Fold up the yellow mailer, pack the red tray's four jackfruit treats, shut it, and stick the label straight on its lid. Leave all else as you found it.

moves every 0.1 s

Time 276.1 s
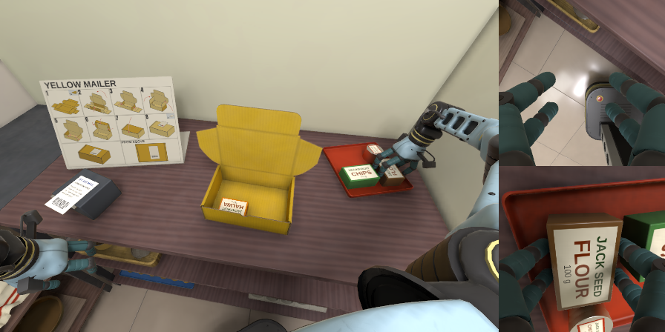C548 R623636368480598497402480492059t518463631i519539631m481538631r481462631e608557301 L409618283491598519591500542053t519535631i519466631m481466631r481534631e380559204

Rt500501500i500500499m500495500r500505500
Ri500499500m500499500r500501500
Rt500504499i500493499m500494499r500506499
Rt500508499i500487499m500489499r500511499
Rt500510499i500485498m500486498r500514498
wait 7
R499498498
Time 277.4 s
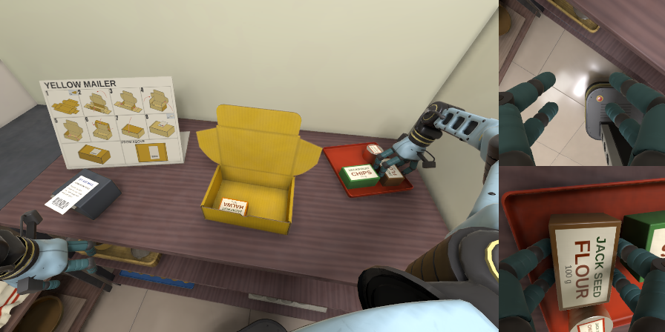C548 R623636368480598497402480492054t518466631i519535631m481535631r481465631e608557301 L409618283491598519591500542053t519535631i519466631m481466631r481534631e380559204

R498498498
hold
hold
hold
hold
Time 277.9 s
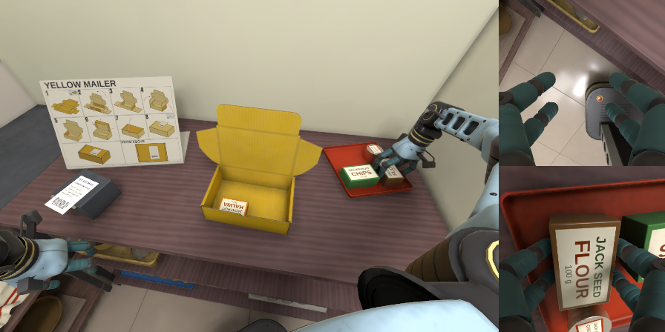C548 R622636368480598497402480492053t518466631i519535631m481535631r481465631e609557301 L409618283491598519591500542053t519535631i519466631m481466631r481534631e380559204

R500483498
R499468498
R497450496500496500500
R491441493500491500500
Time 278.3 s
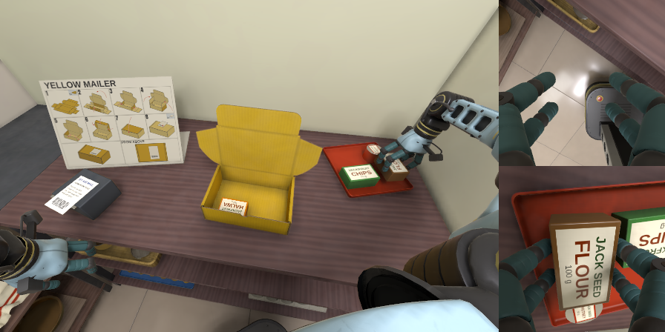C548 R622626367480598497403480490053t518466631i519535631m481535631r481465631e611555298 L409618283491598519591500542053t519535631i519466631m481466631r481534631e380559204

R481445487500486501500
R470455479500482501500
R460470472500480500500
R453481467500479500500
